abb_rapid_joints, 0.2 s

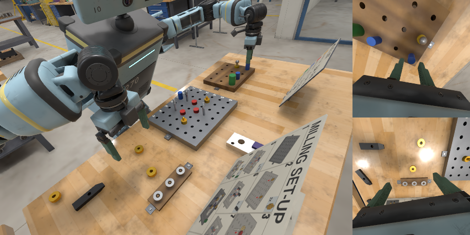R joints 150 73 -98 125 -70 102 -126, 382 -336 172, 0 0 -100, -1 100 0, 110. L joints 134 63 -101 96 -83 92 -144, 517 396 83, -1 0 -100, -6 100 0, 38. Torso joints 364. Base. Camera 691 -524 508, -46 60 -65, 85 50 -15
T_ROB_R: MoveAbsJ [150.5,72.8,-97.7,125.2,-70.2,101.9,-126.4], vmax, fine, tool0;
T_ROB_R: g_MoveTo 110.0;
T_ROB_L: MoveAbsJ [134.0,63.2,-100.6,96.2,-83.5,91.6,-143.9], vmax, fine, tool0;
T_ROB_L: g_MoveTo 38.0;
Set_torso [364.1];
Set_base [0.0,0.0,0.0];

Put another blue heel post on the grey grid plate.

T_ROB_L: MoveAbsJ [133.4,63.3,-100.7,96.4,-83.8,91.0,-143.8], vmax, fine, tool0;
Set_base [-0.1,0.1,0.0];
